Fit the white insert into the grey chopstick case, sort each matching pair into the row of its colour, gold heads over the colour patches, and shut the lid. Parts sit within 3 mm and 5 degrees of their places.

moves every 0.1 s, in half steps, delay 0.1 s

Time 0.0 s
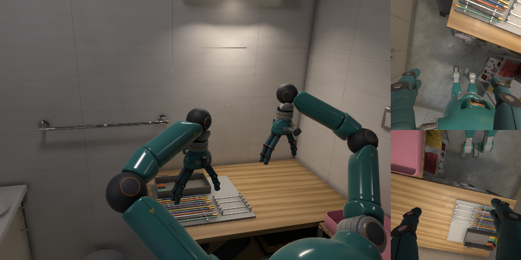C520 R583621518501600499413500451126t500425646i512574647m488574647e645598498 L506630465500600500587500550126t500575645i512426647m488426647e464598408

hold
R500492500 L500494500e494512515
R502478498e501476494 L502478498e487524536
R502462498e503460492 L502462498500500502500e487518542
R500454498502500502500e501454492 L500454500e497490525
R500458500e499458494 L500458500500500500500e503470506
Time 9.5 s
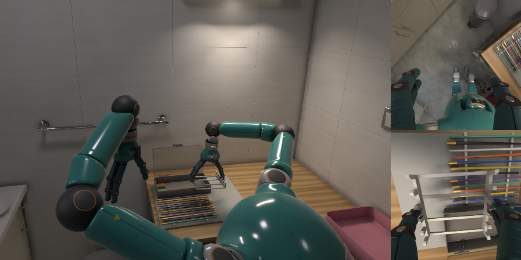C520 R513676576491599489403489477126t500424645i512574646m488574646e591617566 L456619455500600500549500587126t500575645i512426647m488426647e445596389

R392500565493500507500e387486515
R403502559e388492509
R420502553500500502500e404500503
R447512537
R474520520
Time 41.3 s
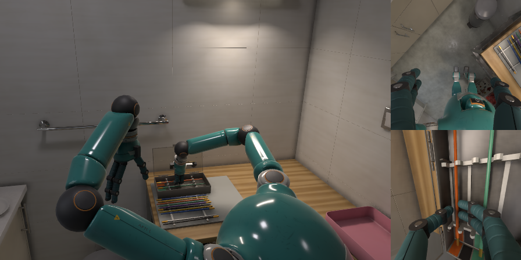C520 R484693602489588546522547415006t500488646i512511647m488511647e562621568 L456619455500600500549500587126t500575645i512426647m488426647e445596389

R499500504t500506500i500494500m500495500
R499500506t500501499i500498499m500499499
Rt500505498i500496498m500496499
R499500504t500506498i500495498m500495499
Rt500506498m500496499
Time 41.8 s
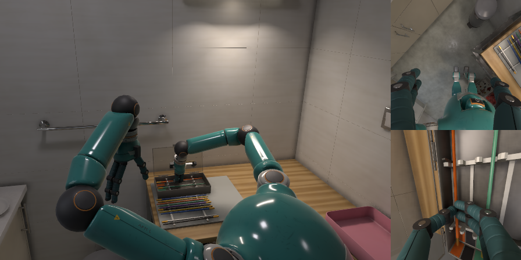C520 R484693603489588546522547415000t500495645i512505646m488505646e562621568 L456619455500600500549500587126t500575645i512426647m488426647e445596389

Rt500502500i500498500m500499500
Rt500502499m500499499
Ri500498499
Rm500498499
hold
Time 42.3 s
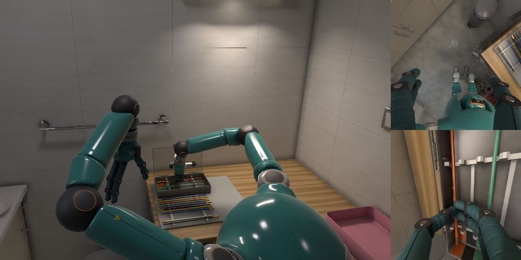C520 R483693603489588546522547415000t500495645i512504646m488505646e562621568 L456619455500600500549500587126t500575645i512426647m488426647e445596389

hold
R501492496
R503482494t500499500i500500499m500501500
R503464492t500495500i500504500m500504500
R504454485500500498500t500493501i500507501m500506501
R512458452494500497500t500493501m500506501
R520472411488502498500
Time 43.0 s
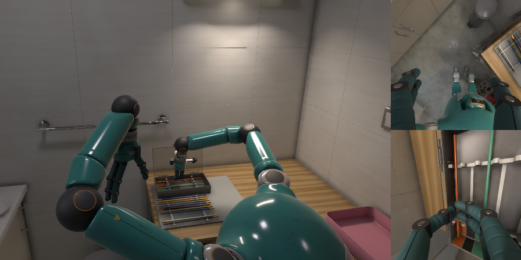C520 R485685600490589545523546414002t500490645i512509646m488509646e565618568 L456619455500600500549500587126t500575645i512426647m488426647e445596389

R527486385483502496500t500498500i500502500m500502500
R528496375481502496500e514484496
R529500373481504494500
R529500371479504495500
R530500375479504497500
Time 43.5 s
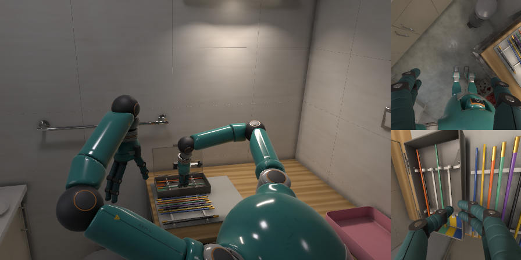C520 R492682568493595531522532408007t500487646i512512647m488512647e568615567 L456619455500600500549500587126t500575645i512426647m488426647e445596389

R528502381481504496500
R524508396483502496500
R517512419487502496500e481492496
R512520452492502497500e488494498
R505522479
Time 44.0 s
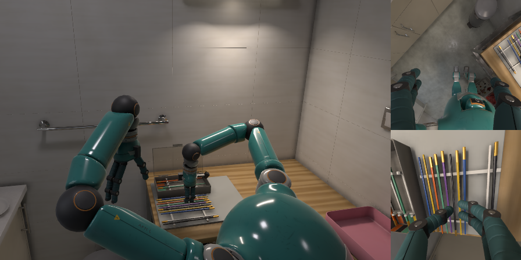C520 R499684541496598519520519404008t500487646i512512647m488512647e564613567 L456619455500600500549500587126t500575645i512426647m488426647e445596389

R501516494
R498508498
R498502500
hold
hold
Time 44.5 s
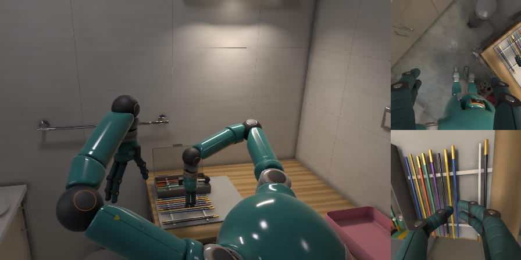C520 R499687540497598518520518404008t500487646i512512647m488512647e564614567 L456619455500600500549500587126t500575645i512426647m488426647e445596389

R513506504490500499500
R525512509482500498500
R534516514479500497500
R534518512479498495500
R523518507485498496500
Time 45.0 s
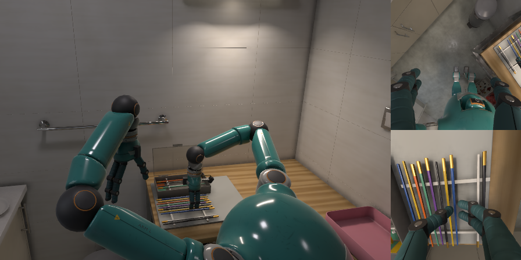C520 R505690542499600503521503402008t500487646i512512647m488512647e573617568 L456619455500600500549500587126t500575645i512426647m488426647e445596389

R510518503494500499500
R502518502
R500518500
R500516498
R501514494
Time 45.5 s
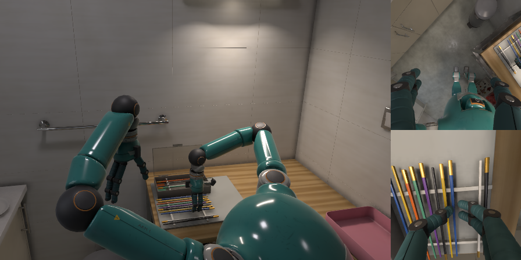C520 R506695542500600500521500402008t500487646i512512647m488512647e574618568 L456619455500600500549500587126t500575645i512426647m488426647e445596389

R501510492
R501508494
R501506496
hold
hold
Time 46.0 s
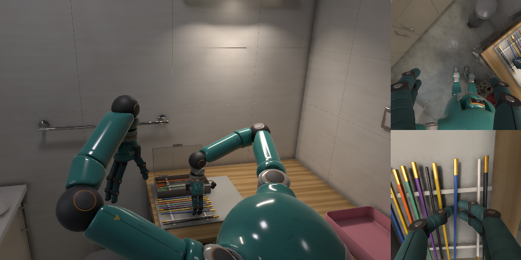C520 R507697540500600501521501402008t500487646i512512647m488512647e573619568 L456619455500600500549500587126t500575645i512426647m488426647e445596389

hold
Rt500505500i500495500m500495500
hold
Rt500505500i500495500m500495500
Rt500502499i500498499m500499499
Rt500505497i500496498m500496498
Rt500506497
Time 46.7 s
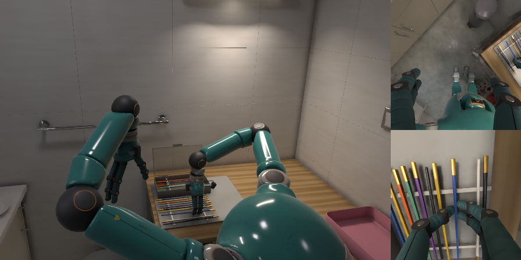C520 R507697540500600501521501402003t500489646i512509647m488509647e573619568 L456619455500600500549500587126t500575645i512426647m488426647e445596389

R500488500t500507497i500495498m500495498
R500468500
R497446504500510500500
R494430513504530499500
R487440524508556499500
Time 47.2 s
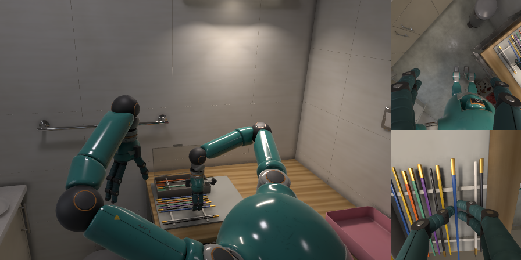C520 R506689541500600501515501401002t500490646i512509647m488509647e575616568 L456619455500600500549500587126t500575645i512426647m488426647e445596389

R479470535512582498500e479484497
R474494544514598496500e463486497
R474500546513604494500e457492498
R474502546511606492500e449498497
R474502544511604490500e443496494
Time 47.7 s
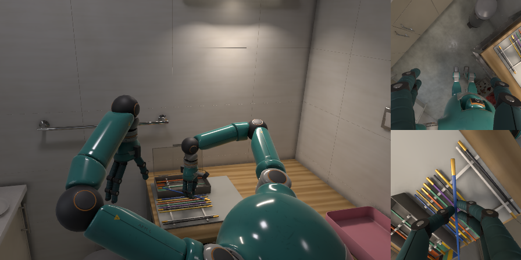C520 R501683551508599510440512421002t500490646i512509647m488509647e566614567 L456619455500600500549500587126t500575645i512426647m488426647e445596389

R472502546508604487500
R472500548506604485500
R474500548504604485500
R474500548502604486500e448508491
R474502548498602486500e452510490
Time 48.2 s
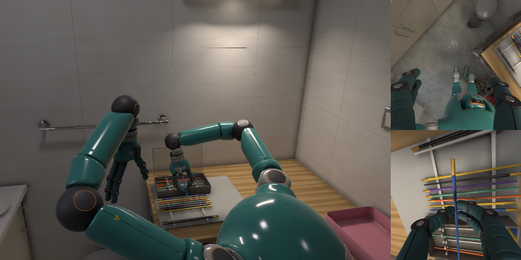C520 R494683564527596498404527505002t500490646i512509647m488509647e551615565 L456619455500600500549500587126t500575645i512426647m488426647e445596389

R474500550494604487500e457516492
R477502552492602487500
R478500549490598489500
R482502543491588493500
R485504536491574495500
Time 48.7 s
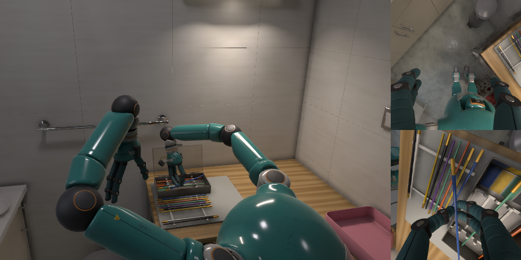C520 R487683576522592467450540577002t500490646i512509647m488509647e541622563 L456619455500600500549500587126t500575645i512426647m488426647e445596389

R489508526494554497500
R494514515498530498500
R497516506500514500500
hold
R500504500
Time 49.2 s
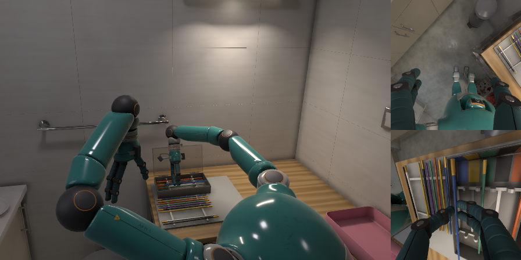C520 R485686580511590457480544588002t500490646i512509647m488509647e541626564 L456619455500600500549500587126t500575645i512426647m488426647e445596389

hold
hold
hold
R502516500e498500500
R502534500500498500500
R502536500
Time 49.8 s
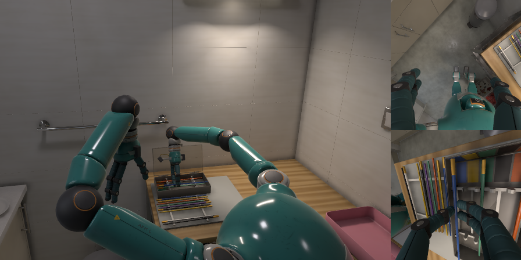C520 R485688580511590458479544588002t500490646i512509647m488509647e541626564 L456619455500600500549500587126t500575645i512426647m488426647e445596389

R502528500
R500514500
hold
hold
hold
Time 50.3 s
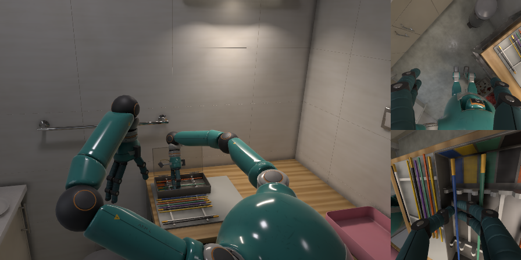C520 R485693580511590458479544587002t500490646i512509647m488509647e541628564 L456619455500600500549500587126t500575645i512426647m488426647e445596389

R500500502t500503499i500497499m500497499
R499502504t500501500i500499500m500499500
R498500502t500498500i500502500m500502500
R500498500t500497500i500503500m500503500
hold
Ri500502500
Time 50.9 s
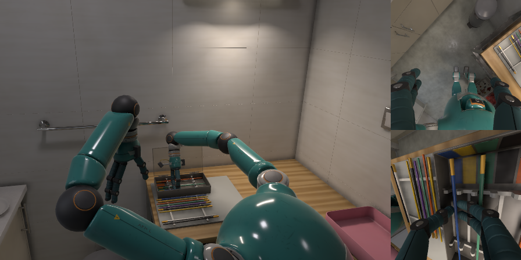C520 R485693580511590458479544587007t500487646i512511647m488511647e540628564 L456619455500600500549500587126t500575645i512426647m488426647e445596389

hold
hold
hold
Ri500499500
hold
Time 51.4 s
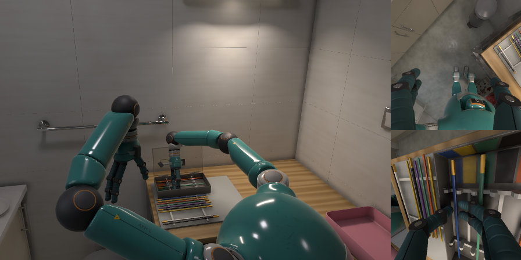C520 R485693580511590458479544587009t500487646i512512647m488512647e540628564 L456619455500600500549500587126t500575645i512426647m488426647e445596389

Rt500506499i500494499m500494499
R500500498i500494500
R501500496t500506500i500494500m500494500
R501498494t500504500i500496500m500495500
R501500494t500503499i500497498m500498499
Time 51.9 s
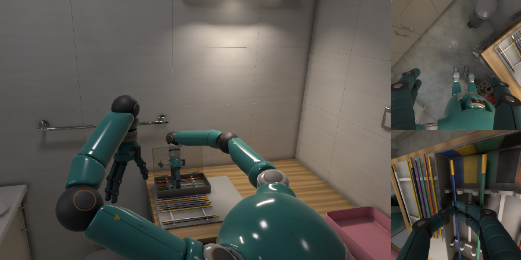C520 R486693580511590458479544587000t500493646i512506647m488506647e541628564 L456619455500600500549500587126t500575645i512426647m488426647e445596389

R501500496t500506498i500495498m500496498
R502500498i500495498m500496498
Rt500503499i500497499m500498499
Rt500502499m500498500
hold
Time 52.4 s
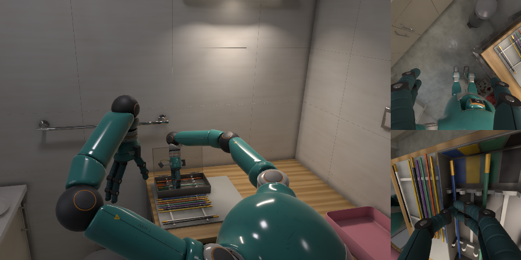C520 R486693579511590458479544587000t500495645i512504646m488505646e542628565 L456619455500600500549500587126t500575645i512426647m488426647e445596389

Rt500502499
R500496502t500501499i500499499m500499499
R499488504t500498500i500502500m500502500
R499478504t500494500i500506500m500506500
R500468500t500493501i500507501m500507501
R503464490506500501500
R508468467517500504500t500497500m500503500
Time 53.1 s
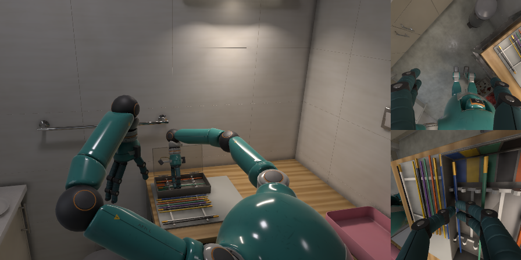C520 R486687579511590458479543588004t500489645i512509646m488510647e543624564 L456619455500600500549500587126t500575645i512426647m488426647e445596389

R515474449523500505500e570442507
R520480439527502506500i500501500e573448504
R521490429531502508500
R522498422536500509500
R523498414538500509500
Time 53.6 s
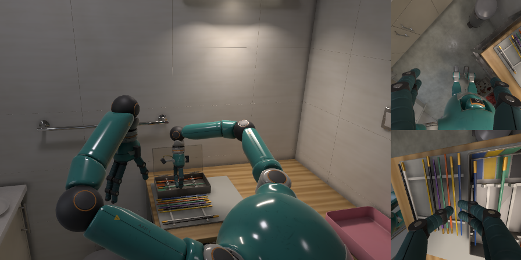C520 R490683565505598482478518596007t500487645i512512647m488512646e562613566 L456619455500600500549500587126t500575645i512426647m488426647e445596389

R526500408540502511500
R525506414538502509500
R519514431529500506500
R512520456519500504500
R508520481
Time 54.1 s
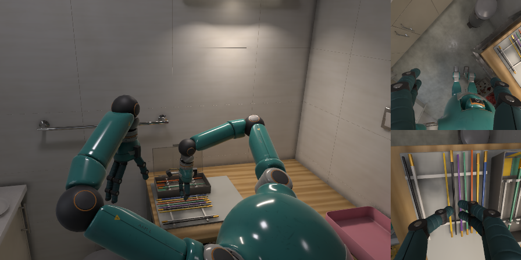C520 R495684545496599515478485596008t500487645i512512647m488512646e564609565 L456619455500600500549500587126t500575645i512426647m488426647e445596389

R503516494
R500508500500500500500
R500504500
hold
hold
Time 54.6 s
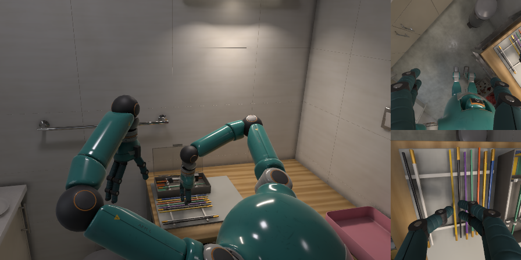C520 R496687544496598517478482596008t500487645i512512647m488512646e563609565 L456619455500600500549500587126t500575645i512426647m488426647e445596389

R502502500
R510512503e506498499
R521524503
R523526503
R521524503
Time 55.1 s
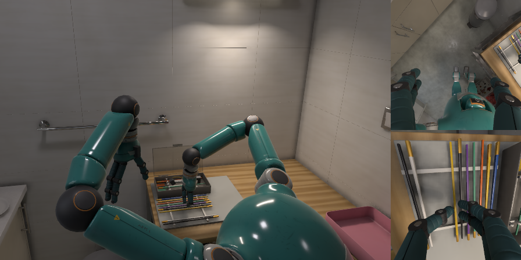C520 R500692545496598517478482596008t500487645i512512647m488512646e566610565 L456619455500600500549500587126t500575645i512426647m488426647e445596389

R510520503
R504518501
R501516496
R501512494
R501510492
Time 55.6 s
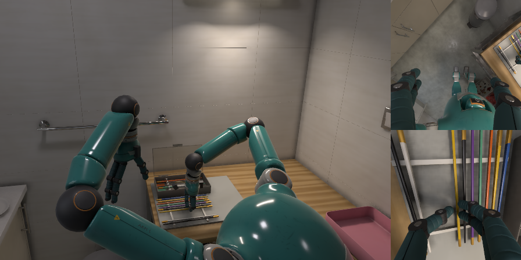C520 R501696544496598517478482596008t500487645i512512647m488512646e566612566 L456619455500600500549500587126t500575645i512426647m488426647e445596389

R501510492
R502506488
R504502483
R504500483
R504498483
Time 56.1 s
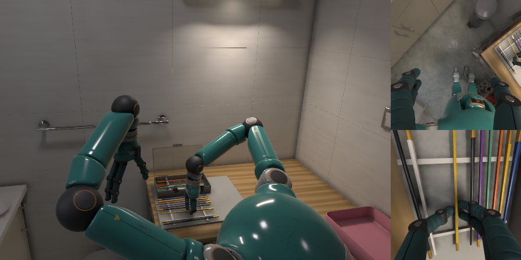C520 R502697541496598517478482596007t500487645i512512647m488512646e564612566 L456619455500600500549500587126t500575645i512426647m488426647e445596389

R503486492
R498474500
R479478511
R458488520
R449498525500502500500e463494493
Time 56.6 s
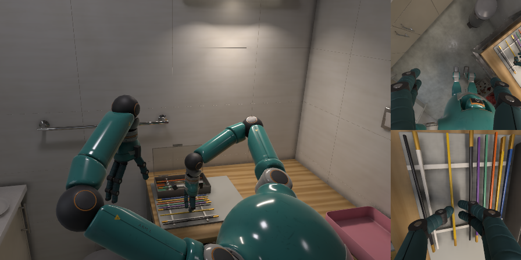C520 R498693542496598517478482596007t500487645i512512647m488512646e562610565 L456619455500600500549500587126t500575645i512426647m488426647e445596389

R451504523e460494491
R462504517500502500500
R475504511
R487510508
R496514503
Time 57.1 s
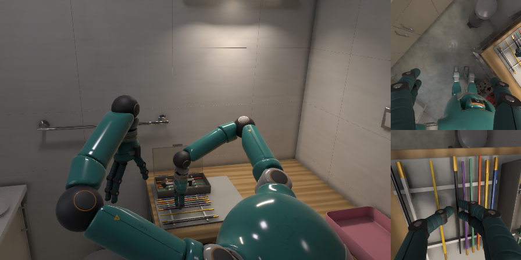C520 R489695546497598517480483596007t500487645i512512647m488512646e555610564 L456619455500600500549500587126t500575645i512426647m488426647e445596389

R500514498
R501510496
R501508496
hold
R500502498
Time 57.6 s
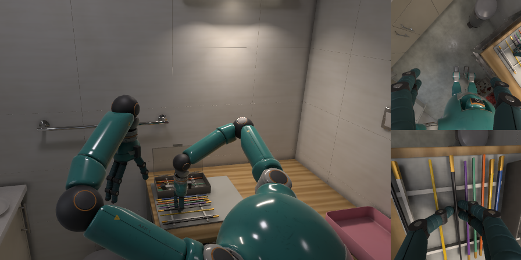C520 R489697545496598517480483596007t500487645i512512647m488512646e554611564 L456619455500600500549500587126t500575645i512426647m488426647e445596389

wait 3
Rt500504500i500494500m500495500
hold
Rt500504500i500494500m500495500
Rt500501499i500498499m500499499
Rt500505497i500496497m500497498
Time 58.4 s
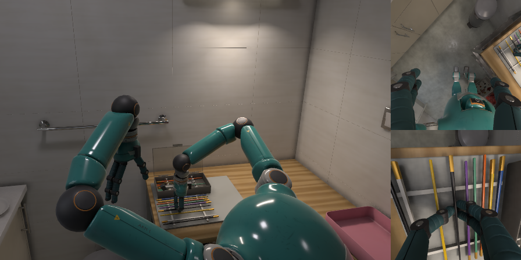C520 R489697545496598517480483596003t500489646i512509648m488509647e554611564 L456619455500600500549500587126t500575645i512426647m488426647e445596389

hold
R500490500t500506498i500496498m500496499
R500470500
R499448510
R498430529498500498500m500495498
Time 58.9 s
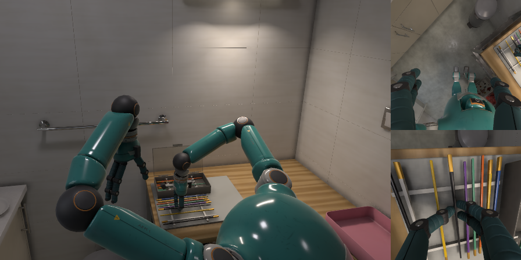C520 R489693545496598517480483596002t500490645i512508647m488509647e556610564 L456619455500600500549500587126t500575645i512426647m488426647e445596389

R492438560494498499500
R486468593492498499500e523502505
R487492617490498497500e511508505
R487500625489498495500
R486502621490498497500
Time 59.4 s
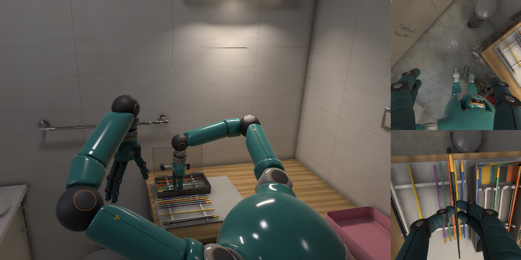C520 R486682567498600509478490597002t500490645i512508647m488509647e560610565 L456619455500600500549500587126t500575645i512426647m488426647e445596389

R485500617490498499500
R488500603492498499500
R489504586494498499500
R492508560496498499500
R497514535
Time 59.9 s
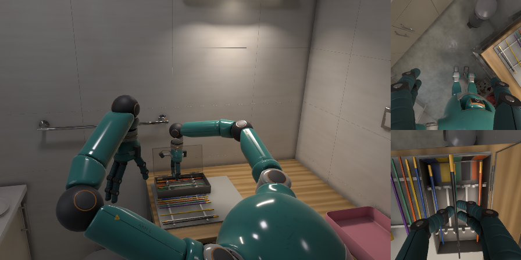C520 R483683593500600500476500597002t500490645i512508647m488509647e551617565 L456619455500600500549500587126t500575645i512426647m488426647e445596389

R498514514
R499508504
hold
hold
hold
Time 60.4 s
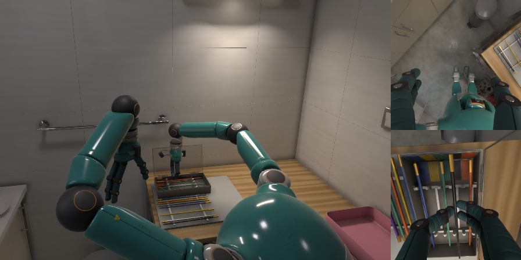C520 R483685596500600500476500597002t500490645i512508647m488509647e550618565 L456619455500600500549500587126t500575645i512426647m488426647e445596389

hold
R500514500500502500500
R500528502500504500500
R500532500
R500528500e496504501
R500524500
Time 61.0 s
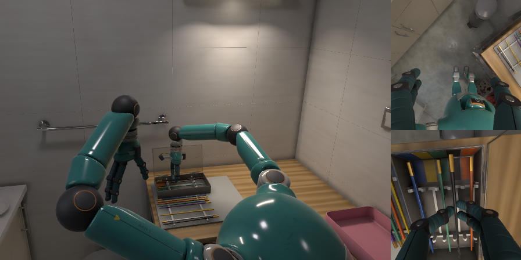C520 R483691596500600500478500598002t500490645i512508647m488509647e550620566 L456619455500600500549500587126t500575645i512426647m488426647e445596389

R500518500
hold
R500504500
R500500500
hold
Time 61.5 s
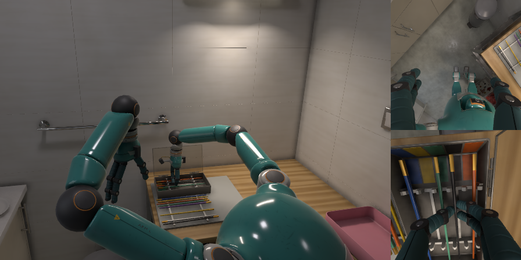C520 R483694596500600500478500598002t500490645i512509647m488509647e549621566 L456619455500600500549500587126t500575645i512426647m488426647e445596389

Rt500504498i500497499m500497498
Rt500501500i500499500m500499500
Rt500499500i500501500m500501500
Rt500498500i500502500m500502500
Rm500502500
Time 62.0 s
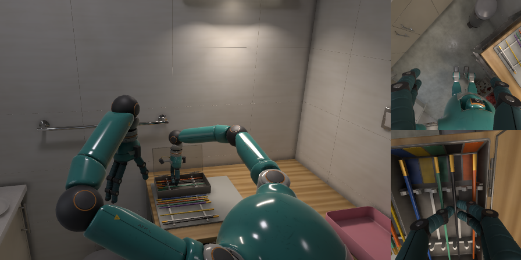C520 R483694596500600500478500598004t500488646i512510647m488510647e549621566 L456619455500600500549500587126t500575645i512426647m488426647e445596389

hold
R500496500i500501500
R500478500i500501500
R501458494
R509448464504500501500
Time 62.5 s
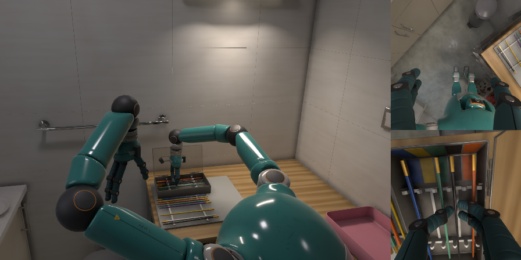C520 R483691596500600500478500598007t500487645i512511647m488511647e550619566 L456619455500600500549500587126t500575645i512426647m488426647e445596389

R518450427508500501500
R528470395510500503500
R532490379512500502500e556472498
R532500375512500502500e542476496
R530502379510498503500e526480495
